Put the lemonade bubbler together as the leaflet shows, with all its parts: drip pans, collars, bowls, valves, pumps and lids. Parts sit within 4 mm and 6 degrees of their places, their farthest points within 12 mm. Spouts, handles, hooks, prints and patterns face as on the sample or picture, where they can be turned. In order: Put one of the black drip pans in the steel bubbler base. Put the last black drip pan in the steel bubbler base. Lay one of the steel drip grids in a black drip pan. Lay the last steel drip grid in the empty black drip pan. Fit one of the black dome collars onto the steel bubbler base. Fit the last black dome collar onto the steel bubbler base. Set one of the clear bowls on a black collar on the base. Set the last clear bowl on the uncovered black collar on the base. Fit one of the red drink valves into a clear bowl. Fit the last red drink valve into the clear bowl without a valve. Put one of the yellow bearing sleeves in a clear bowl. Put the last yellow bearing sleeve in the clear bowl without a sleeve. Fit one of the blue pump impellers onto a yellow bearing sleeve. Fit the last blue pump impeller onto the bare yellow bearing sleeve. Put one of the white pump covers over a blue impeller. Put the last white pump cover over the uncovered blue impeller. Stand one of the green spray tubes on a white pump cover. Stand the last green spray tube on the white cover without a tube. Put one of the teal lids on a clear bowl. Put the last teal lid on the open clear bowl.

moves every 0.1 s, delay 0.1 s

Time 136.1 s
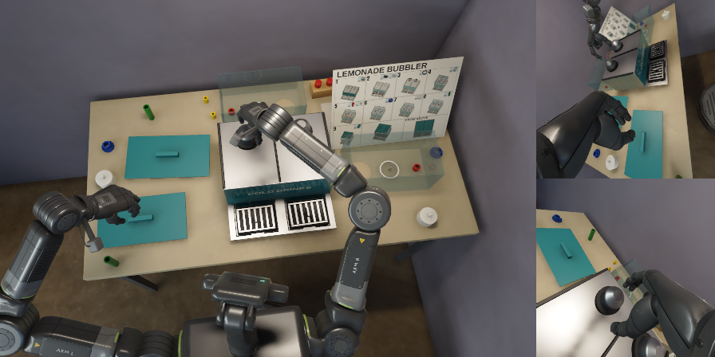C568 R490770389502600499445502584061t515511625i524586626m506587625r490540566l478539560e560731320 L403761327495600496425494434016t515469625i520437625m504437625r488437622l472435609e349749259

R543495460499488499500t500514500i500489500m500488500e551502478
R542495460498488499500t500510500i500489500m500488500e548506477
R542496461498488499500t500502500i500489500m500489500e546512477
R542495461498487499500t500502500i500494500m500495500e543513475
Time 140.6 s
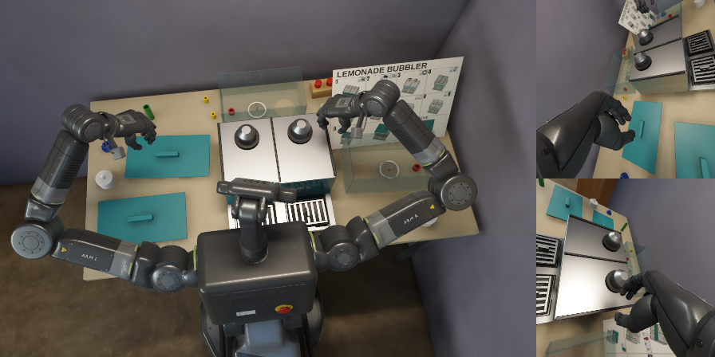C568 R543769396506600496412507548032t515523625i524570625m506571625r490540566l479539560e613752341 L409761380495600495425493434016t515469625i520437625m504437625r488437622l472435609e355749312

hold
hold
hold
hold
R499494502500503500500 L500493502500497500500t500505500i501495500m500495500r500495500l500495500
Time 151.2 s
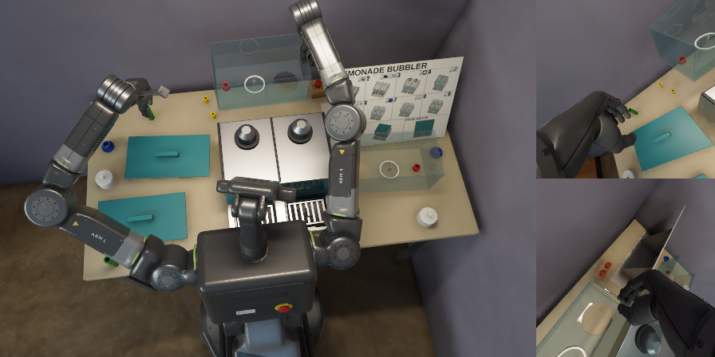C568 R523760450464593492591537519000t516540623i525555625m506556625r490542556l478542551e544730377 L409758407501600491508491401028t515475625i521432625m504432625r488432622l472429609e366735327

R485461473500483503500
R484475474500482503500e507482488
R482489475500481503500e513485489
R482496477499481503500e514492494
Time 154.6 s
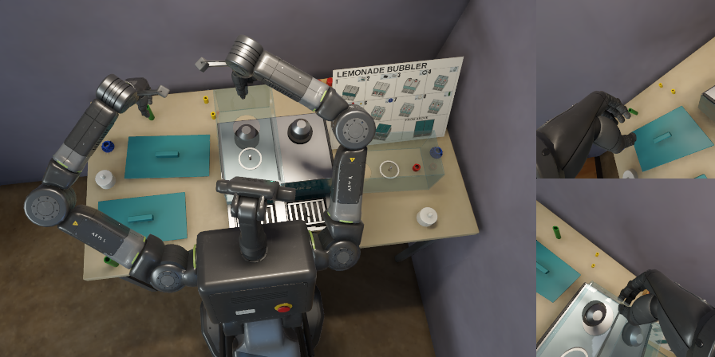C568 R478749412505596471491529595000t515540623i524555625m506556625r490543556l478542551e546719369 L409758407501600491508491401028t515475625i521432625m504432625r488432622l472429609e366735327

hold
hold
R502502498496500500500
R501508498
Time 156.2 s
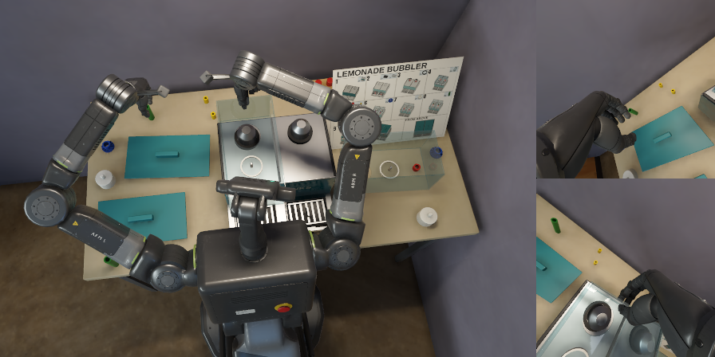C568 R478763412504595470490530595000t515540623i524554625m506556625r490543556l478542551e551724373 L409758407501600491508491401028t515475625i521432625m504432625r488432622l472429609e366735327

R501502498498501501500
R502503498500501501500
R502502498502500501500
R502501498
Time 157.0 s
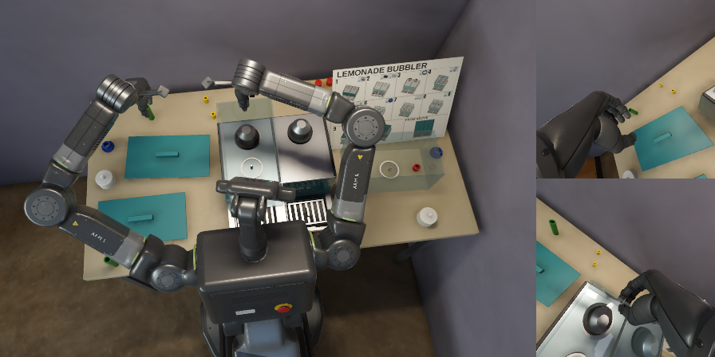C568 R478765412502597474490526596000t515540623i523554625m506555624r490543556l478542551e553725372 L409758407501600491508491401028t515475625i521432625m504432625r488432622l472429609e366735327

R501492499
R501492500498500502500
R501494500497500504500
R502498500
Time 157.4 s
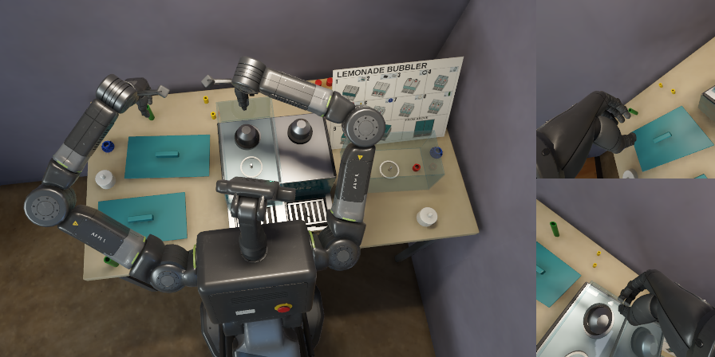C568 R478763412499597474489526596000t515540623i523554625m506555624r490543556l478542551e554725372 L409758407501600491508491401028t515475625i521432625m504432625r488432622l472429609e366735327

R502500499
R501502499497499501500e502500499
R501502499e502500499
R501500499e501503501
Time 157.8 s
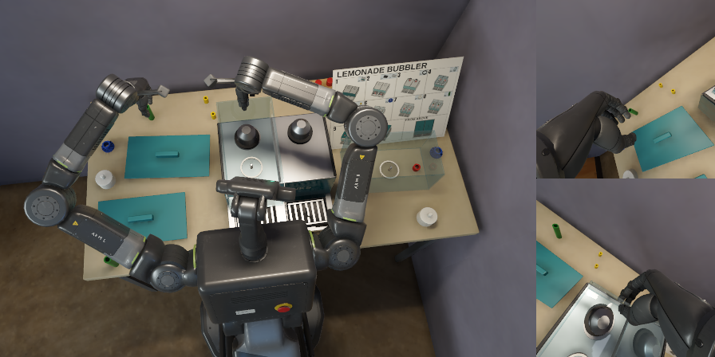C568 R478765412498596473488526596000t515540623i523554625m506555624r490543556l478542551e555725372 L409758407501600491508491401028t515475625i521432625m504432625r488432622l472429609e366735327

hold
R501498499
R501497499498500500500
R501497498
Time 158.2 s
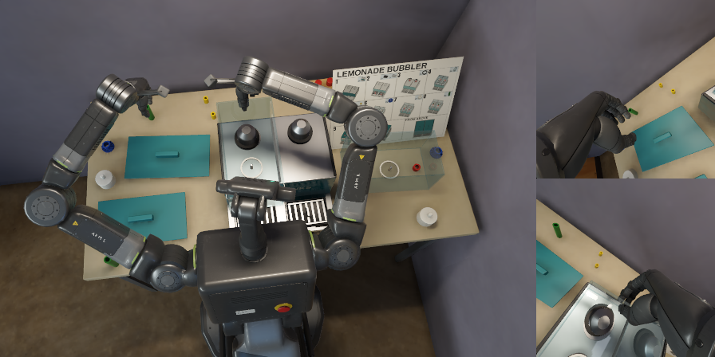C568 R478765412499596473489527596000t515540623i523554625m506555624r490543556l478542551e555725372 L409758407501600491508491401028t515475625i521432625m504432625r488432622l472429609e366735327

R501497499500500500500
R501497500502500501500
R501497501504500501500
R500497501505500501500
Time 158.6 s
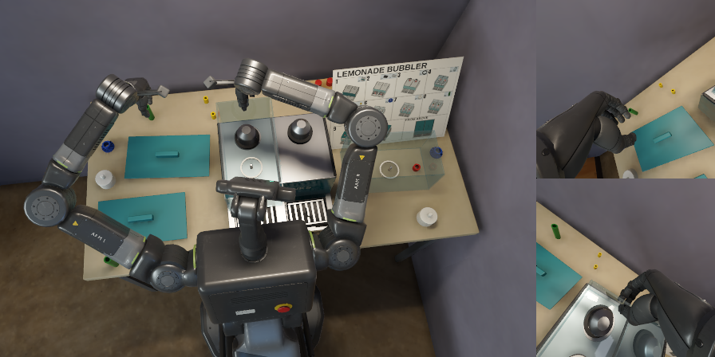C568 R478765413499598479489521597000t515540623i523553625m506554624r490543556l478542551e555725372 L409758407501600491508491401028t515475625i521432625m504432625r488432622l472429609e366735327

R500499501503500501500
R501502501
R502505502497500501500
R501507502496500500500
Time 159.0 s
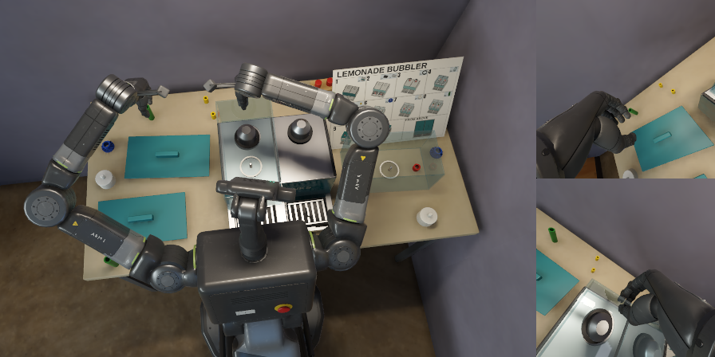C568 R477766414498598480489520597000t514540623i523553625m506554624r490543556l478542551e556725372 L409758407501600491508491401028t515475625i521432625m504432625r488432622l472429609e366735327

R501509501497499500500
R501510500498499500500
R501512499
R501514498497500499500t506543472i495476486m498479487
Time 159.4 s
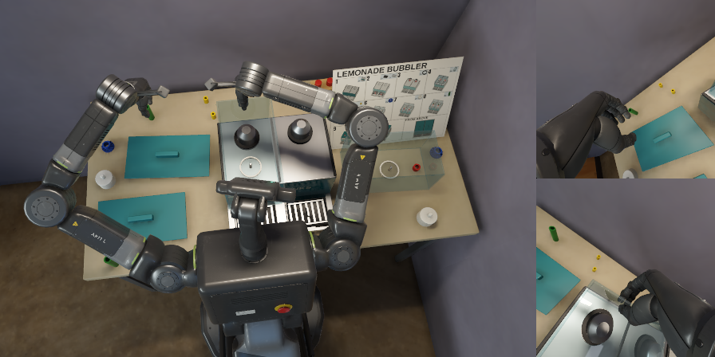C568 R477768415497597478489522597000t514540623i523553625m506553623r490543556l478542551e556727373 L409758407501600491508491401028t515475625i521432625m504432625r488432622l472429609e366735327

R501513497
R502510497
hold
hold
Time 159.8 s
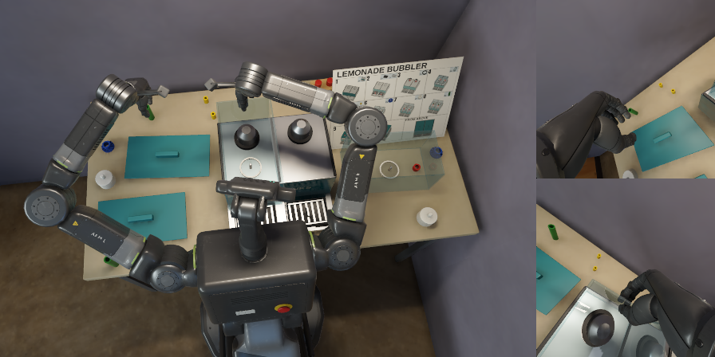C568 R477770415497597477489523597000t514540623i523553625m506554623r490543556l478542551e556727374 L409758407501600491508491401028t515475625i521432625m504432625r488432622l472429609e366735327

hold
R502509496
R502511495
R502511495
Rt509544469i495477487
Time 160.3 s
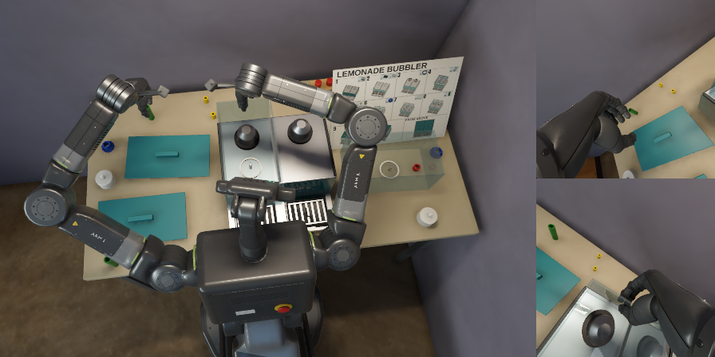C568 R477770415497597478489522597000t514540623i523553625m506554623r490543555l478542551e556728374 L409758407501600491508491401028t515475625i521432625m504432625r488432622l472429609e366735327

hold
R502510496
hold
R502507498
R501501500
R501499501
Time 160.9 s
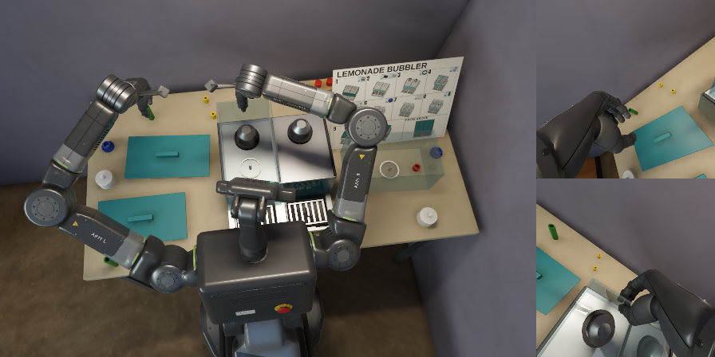C568 R477770415498597477489523597000t515540623i523553625m506554624r490543555l478542551e555728374 L409758407501600491508491401028t515475625i521432625m504432625r488432622l472429609e366735327

R501499501
R502500500503500501500t503525488i497488494m499489494
R502500498t499500500i500499500m500499500
Rt500499500i500501500m500501500
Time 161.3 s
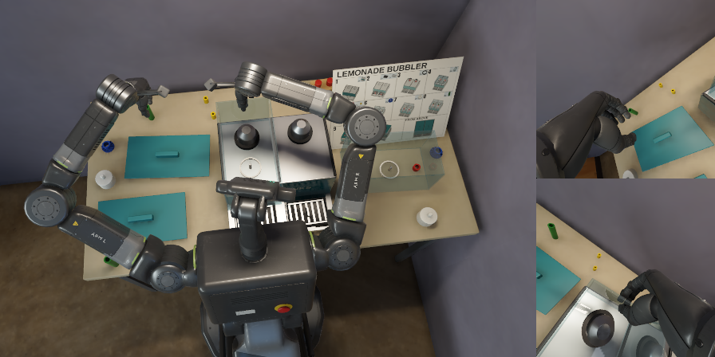C568 R477770415497598479489520597000t515540623i523554625m507554624r490543555l478542551e556727374 L409758407501600491508491401028t515475625i521432625m504432625r488432622l472429609e366735327

Rt500498500i500501500m500502500
Rt500499499i500501499
Rt500498500i500502500m500503500
Rt500491500i500509500m500509500r500499504l501498502
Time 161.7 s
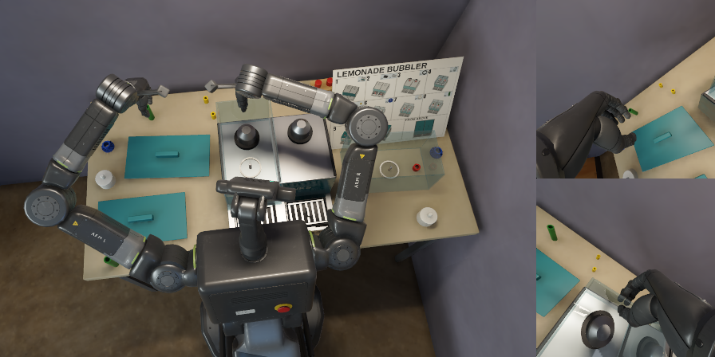C568 R477770415497598479489521597005t515537623i524556625m507557624r490543555l478542551e556727374 L409758407501600491508491401028t515475625i521432625m504432625r488432622l472429609e366735327

Rt500490501i500510500m500510501l501497503
Rm500507501r500498509l500498505
R501500499t500497501 L500499499
R501494499500500500500t500498500i500502500m500501500r500499507l500500503 L495499497
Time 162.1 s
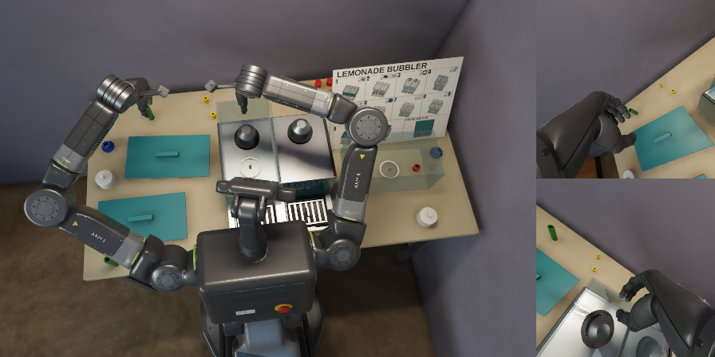C568 R477770415497598479489521597023t515528624i524566625m507566625r490541559l478539555e556727374 L409758407501600491508491401028t515475625i521432625m504432625r488432622l472429609e366735327

R501487499t500499500r500500507l501500502e497494496 L488499494
R501472499r500500508l501500502e494489493 L476499488
R502460498500499500500r500500503e493488492 L465498482
R507463494500493499500r500500499l500500502e499491494 L458498479e482522480
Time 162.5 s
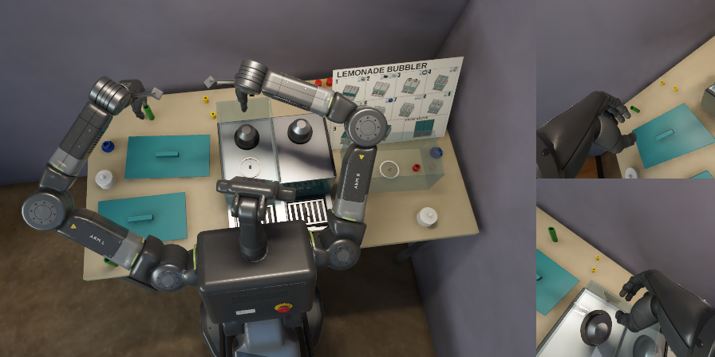C568 R477762415498598479489521597025t515527624i524567625m507567625r490540569l479539558e554723371 L402758404501600491508491401028t515475625i521432625m504432625r488432622l472429609e362739321

R514476492499488498500r500500498e508497496 L458499480
R520488492498484498500r500500498e516503499 L464500483
R522496492498483498500e519507501 L472499486
R521499491498482498500e519508501 L482498491
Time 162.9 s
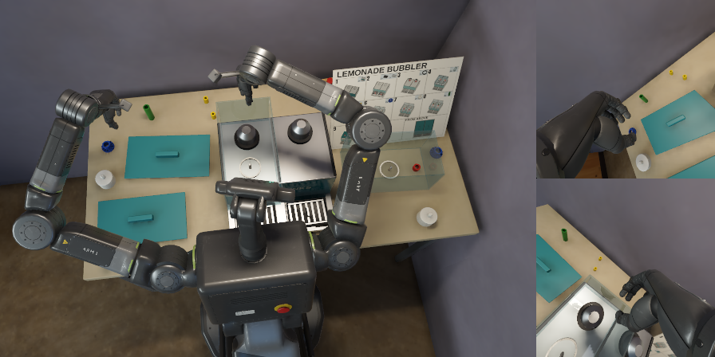C568 R483753412504597477472523593026t515526624i524567625m507567625r490540567l478539560e559723370 L385758396501600491508491401028t515475625i521432625m504432625r488432622l472429609e356746314

R520501490498482498500e517508501 L489499494500500500500
R520501490498482498500
R521501489498482497500
R521500489498482497500
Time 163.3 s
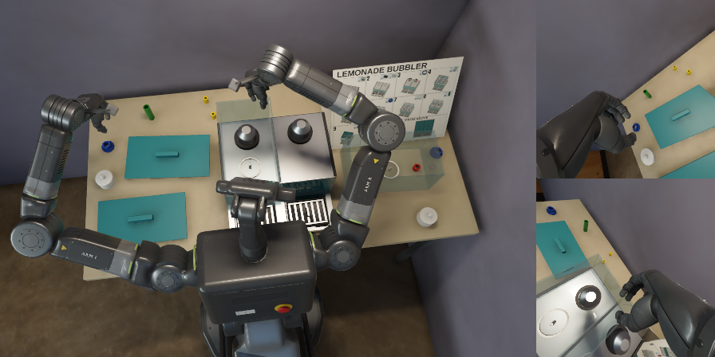C568 R492754408514596477449527582026t515526624i524567625m507567625r490540566l478539560e567727370 L380758395501600491508491401028t515475625i521432625m504432625r488432622l472429609e355748313

R521500489498483498500
R521500490498482498500
R521500490498482497500 L501499499
R520500490498482497500
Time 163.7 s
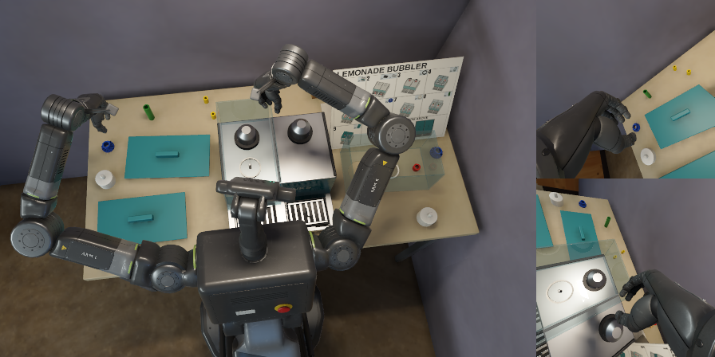C568 R501754403524595480429531563026t515526624i524567625m507567625r490540566l478539560e573731370 L380758395501600491508491401028t515475625i521432625m504432625r488432622l472429609e355748313

R521500489498483497500e511505498
R520500489498483497500e511506498
R520500489498483498500e510505498
R516500492498487498500
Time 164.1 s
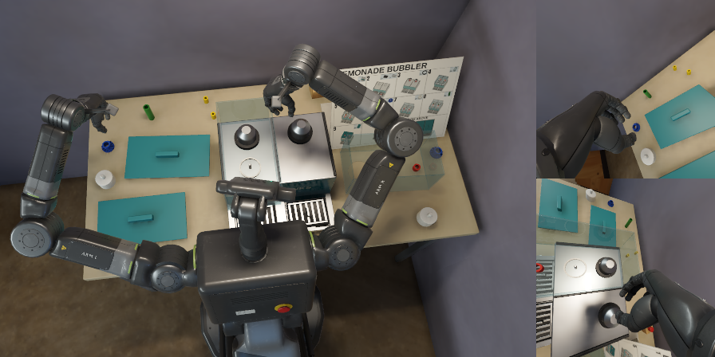C568 R510754399532593484417536542026t515526624i524567625m507567625r490540566l478539560e578733369 L380758395501600491508491401028t515475625i521432625m504432625r488432622l472429609e355748312

R511500495499491499500
R505499497
hold
hold
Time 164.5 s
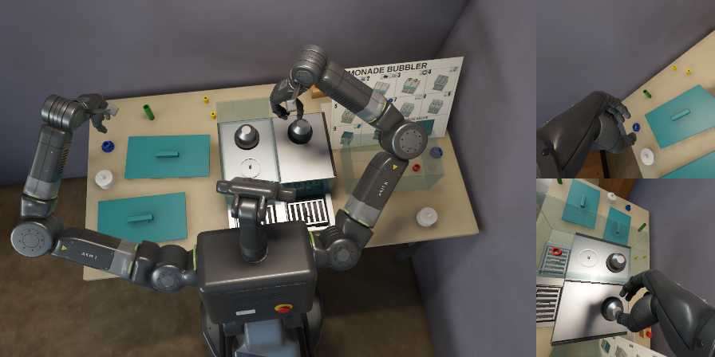C568 R512754398534593486414537535026t515526624i524567625m507567625r490540566l478539560e580734368 L380758395501600491508491401028t515475625i521432625m504432625r488432622l472429609e355748312

hold
hold
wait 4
B500497500
B500486500
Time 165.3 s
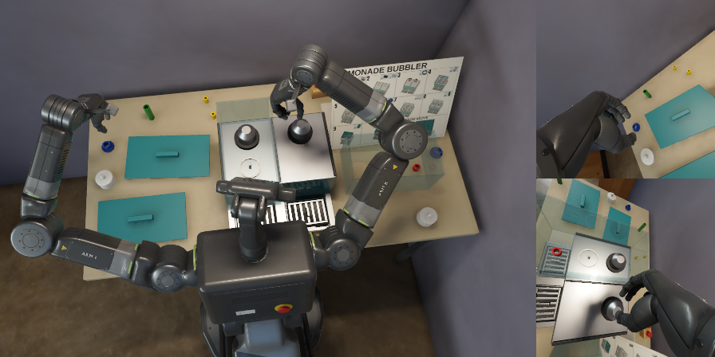C568 R512754398535593486414537535026t515526624i524567625m507567625r490540566l478539560e580734368 L380758395501600491508491401028t515475625i521432625m504432625r488432622l472429609e356748313

R502500500 B501472500
B501459500
B501449499
B501442499
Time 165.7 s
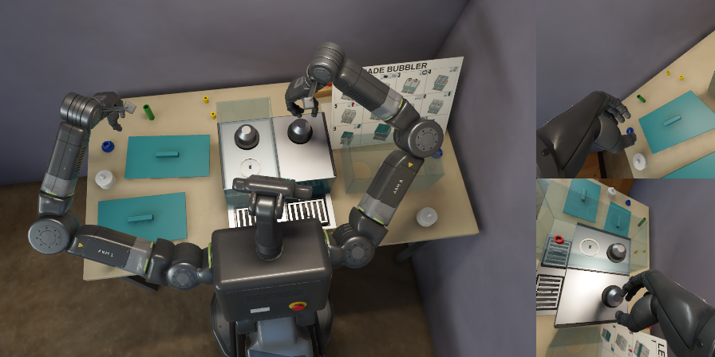C568 R533755401534593486414537536026t515526624i524567625m507567625r490540566l478539560e597734370 L401758398501600491507491401028t515475625i521432625m504432625r488432622l472429609e372747315

B501440499
B501445500
R497498498 B501451500
B500461500
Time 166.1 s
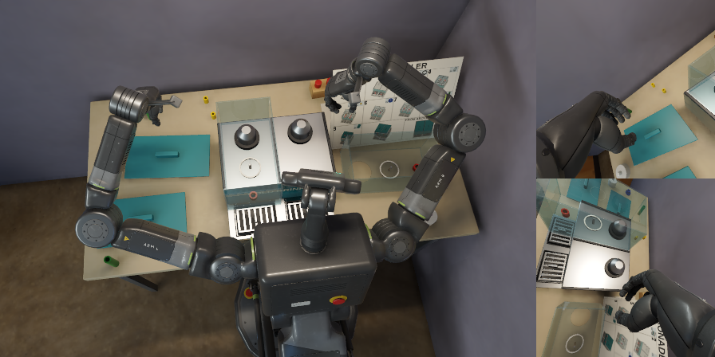C568 R557754404534593486414537535026t515526624i524567625m507567625r490540566l478539560e621734374 L425758401501600491508491401028t515475625i521432625m504432625r488432622l472429609e396748318

B500474499
R497498498500500499500 B500488499
hold
hold
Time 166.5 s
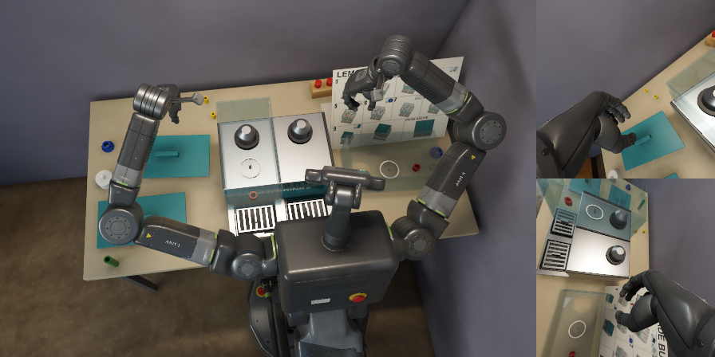C568 R561754404535593486414538536026t515526624i524567625m507567625r490540566l478539560e628734375 L429758401501600491507491401028t515475625i521432625m504432625r488432622l472429609e404748319

hold
hold
hold
hold
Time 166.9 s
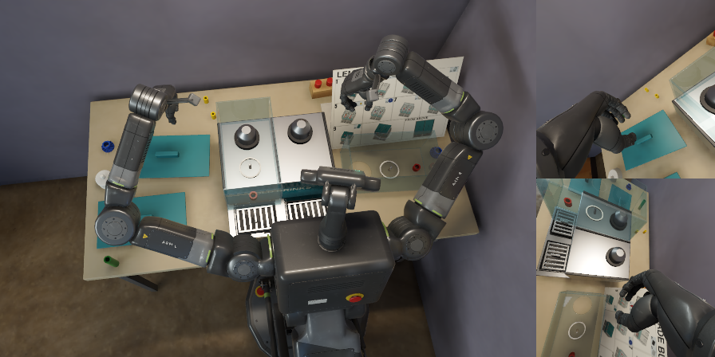C568 R561754404535593486414538536026t515526624i524567625m507567625r490540566l478539560e628734374 L429758401501600491507491401028t515475625i521432625m504432625r488432622l472429609e403748319

hold
hold
R501499496500498500500
R502502493500496500500
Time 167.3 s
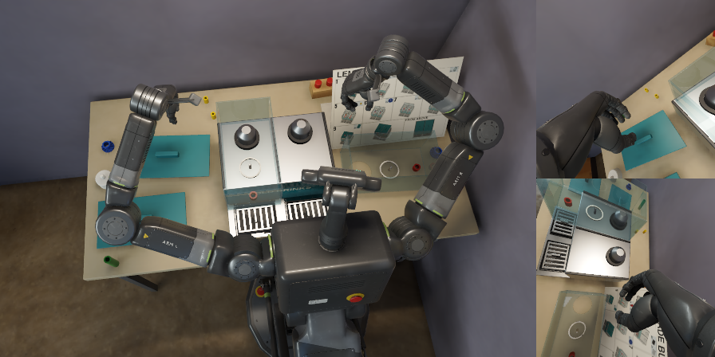C568 R561754404535593486414538534026t515526624i524567625m507567625r490540566l478539560e628734374 L429758401501600491507491401028t515475625i521432625m504432625r488432622l472429609e403748319

R503517487500492500500
R503534481500487500500
R504544477500485500500
R504546477500485501500e517523500
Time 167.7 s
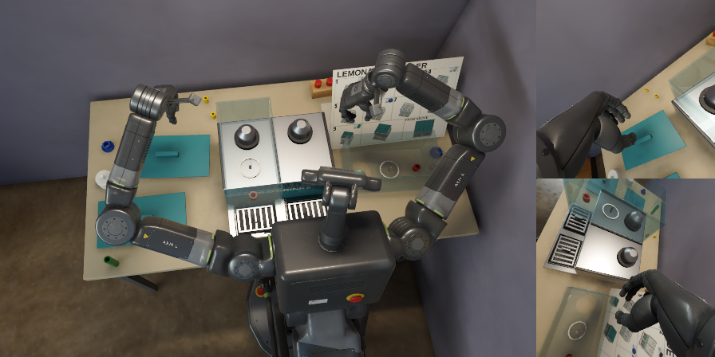C568 R562767397537592492410538520026t515526624i524567625m507567625r490540566l478539560e634741375 L429758401501600491507491401028t515475625i521432625m504432625r488432622l472429609e403748319

R504547477499484501500e517523499
R504546477499484500500e513522500
R503540480500487500500e511519500
R502533485500491501500e507517500
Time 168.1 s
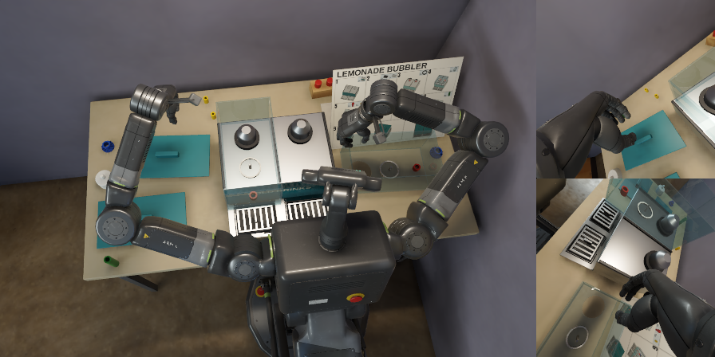C568 R563786389538592500408538500026t515526624i524567625m507567625r490540566l478539560e640750374 L429758401501600491507491401028t515475625i521432625m504432625r488432622l472429609e403748319

R501522491500495501500e505511500
R501512496
R501505499
R501501500500500500500
